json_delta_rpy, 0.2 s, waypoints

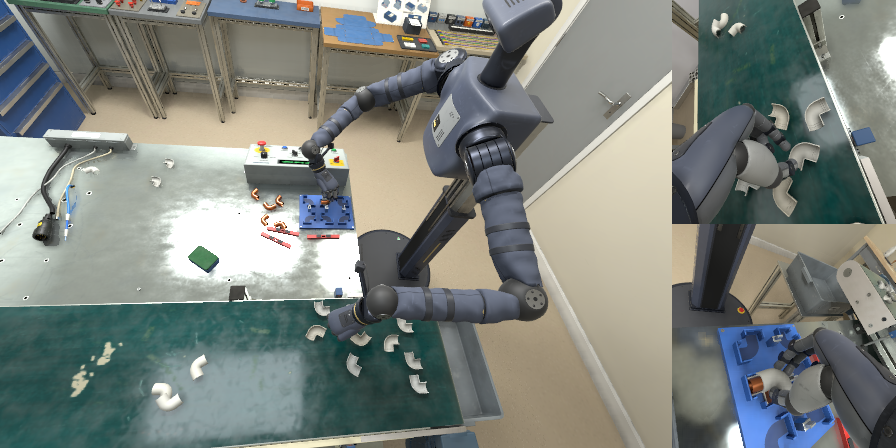R 436 -27 72, 0 0 -100, -77 64 0, 21, tips 15 28 125, 24 63 125, 7 63 125, -10 41 64, -21 39 58. L 385 535 200, -23 -16 -96, -91 -30 27, 5, tips 15 -33 124, 15 -61 126, 7 -44 74, -10 -40 66, -21 -39 59. Base. Camera 506 752 1011, -9 -56 -83, -99 -2 13

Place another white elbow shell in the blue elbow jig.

{"right": {"position": {"x": 0.0, "y": 0.1, "z": 0.1}, "grip": 0.19, "thumb": {"thumb_x": 0.1, "thumb_y": 1.4, "thumb_z": -0.2}, "index": {"index_x": -0.1, "index_y": 0.1, "index_z": -0.1}, "middle": {"middle_x": 0.0, "middle_y": -1.0, "middle_z": 0.4}, "ring": {"ring_x": -0.1, "ring_y": -0.3, "ring_z": -0.7}, "little": {"little_x": 0.4, "little_y": 0.0, "little_z": -0.4}}, "left": {"position": {"x": 9.3, "y": 3.7, "z": -10.5}, "rotation": {"roll": 4.3, "pitch": -1.5, "yaw": 2.6}, "thumb": {"thumb_x": 0.1, "thumb_y": 0.2, "thumb_z": 0.0}, "index": {"index_x": -0.3, "index_y": 0.0, "index_z": 0.0}, "ring": {"ring_x": 0.0, "ring_y": 0.0, "ring_z": 0.1}, "little": {"little_x": 0.2, "little_y": 0.0, "little_z": 0.0}}, "base": {"forward": -0.1, "left": 0.0, "turn_left": 0.0}}
